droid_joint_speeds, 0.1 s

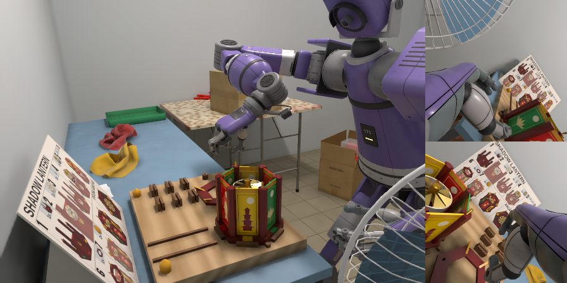R joints 130 38 -110 137 -138 90 -89, 462 -98 171, 22 -23 -95, 97 16 18, 27, tips 16 18 106, 16 76 107, 6 44 74, -10 40 67. L joints -22 13 26 134 100 -28 18, 340 229 113, 57 -82 -7, -81 -57 11, 70, tips 15 -4 124, 21 -89 126, 4 -89 125, -12 -90 122. Torso joints 423. Base. Camera 777 644 486, -33 -89 -32, -93 37 -5

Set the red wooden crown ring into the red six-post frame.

[-0.22, -0.06, -0.02, -0.15, -0.04, 0.34, 0.54, 0.72, 0.000, 0.000, 0.000, 0.000, 0.000, 0.000, 0.000, 0.000, 0.000, 0.000, 0.000, 0.000, 0.00, 0.00, 0.00, 0.00, 0.00, 0.00, 0.00, 0.27, 0.000, 0.000, 0.000, 0.000, 0.000, 0.000, 0.000, 0.000, 0.000, 0.000, 0.000, 0.000, 0.000, 0.000, 0.000, 0.00]
